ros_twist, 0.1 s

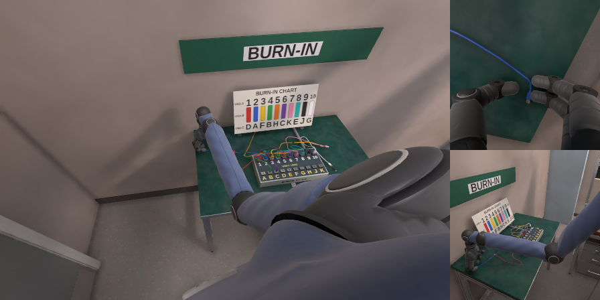R 834 -415 13, 0 0 -100, 21 98 0, 20, tips 0 -22 158, 15 21 160, -15 21 160. Base. Head -35 50. Camera 120 -50 952, 52 -36 -77, -57 -82 0

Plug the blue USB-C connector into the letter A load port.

twist: {linear: {x: 0.028, y: 0.010, z: 0.002}, angular: {x: 0.03, y: 0.12, z: -0.07}}
gripper: {position: 0.019}
thumb: {thumb_x: 0.000, thumb_y: 0.000, thumb_z: 0.000}
index: {index_x: 0.000, index_y: 0.000, index_z: 0.000}
middle: {middle_x: 0.000, middle_y: 0.000, middle_z: 0.000}
cmd_vel: {linear: {x: 0.000, y: 0.000}, angular: {z: 0.00}}
head: {pan: 0.00, tilt: 0.00}
